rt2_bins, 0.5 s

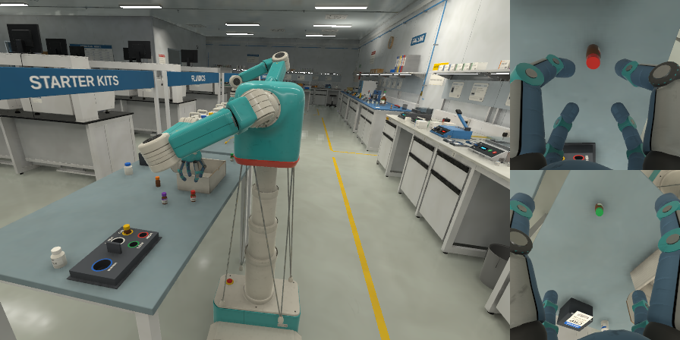R 229 -467 272, 0 1 -100, 26 96 1, 126, tips 0 -73 123, 72 0 123, 0 72 123, -72 0 123. L 307 119 117, -1 1 -100, -77 -64 0, 54, tips 0 34 123, 33 0 123, 0 -34 123, -34 0 123. Base. Camera -31 1073 538, 7 -93 -36, -99 -10 4

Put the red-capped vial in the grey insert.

0 128 128 128 128 128 128 0 128 128 128 128 128 128 128 128 128 128 128 128 129 128 107 128 128 128 169 128 123 128 124 128 128 128 133 127 133 128 127 128 128 128
